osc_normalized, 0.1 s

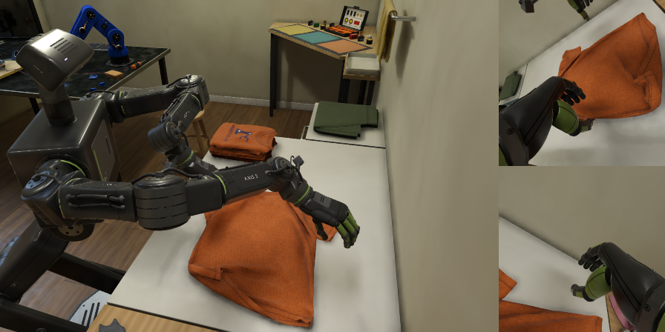R 685 -286 127, 23 -12 -97, 85 -45 26, 43, tips 15 18 124, 21 76 125, 4 76 125, -13 77 122, -27 78 109. L 370 -112 131, -10 1 -100, -99 5 10, 43, tips 15 -18 124, 21 -76 125, 4 -76 125, -13 -77 122, -27 -79 109. Base. Camera 400 -902 776, 10 82 -56, 99 -13 -2

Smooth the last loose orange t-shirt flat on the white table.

[-0.003, -0.001, 0.002, 0.000, 0.000, 0.000, 0.09, 0.000, 0.000, 0.000, 0.000, 0.000, 0.000, 0.000, 0.000, 0.000, 0.000, 0.000, 0.000, 0.000, 0.000, 0.000, -0.003, -0.001, 0.001, 0.000, 0.000, 0.000, 0.09, 0.000, 0.000, 0.000, 0.000, 0.000, 0.000, 0.000, 0.000, 0.000, 0.000, 0.000, 0.000, 0.000, 0.000, 0.000, -0.020, 0.027, 0.079]
